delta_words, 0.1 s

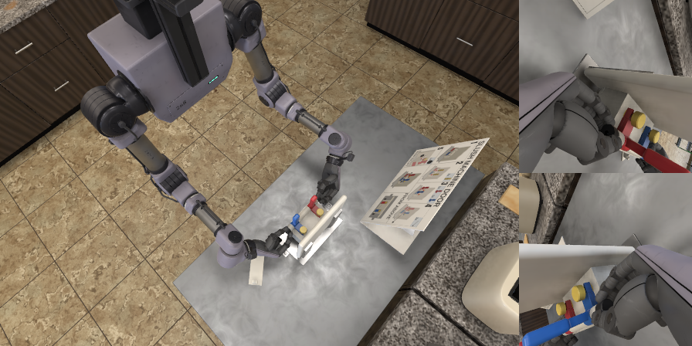R 23 1044 244, 70 0 71, 47 75 -47, 13, tips 15 31 124, 21 55 124, 5 63 126, -12 43 55, -28 40 51. L 146 1049 375, -70 0 -71, -40 -83 40, 14, tips 18 -31 125, 22 -60 125, 5 -60 125, -12 -43 56, -28 -40 51. Base. Camera 2010, -7 91 42, 100 7 0

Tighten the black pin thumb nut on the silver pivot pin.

R left 2 down 3 away 3 tipaway 0 close 13t499509498i500499500m500494498r500500500l500499500 L left 1 down 1 away 1 tipright 1 close 14t499490497i500504499m500504498r500500500l500500500 B500500500
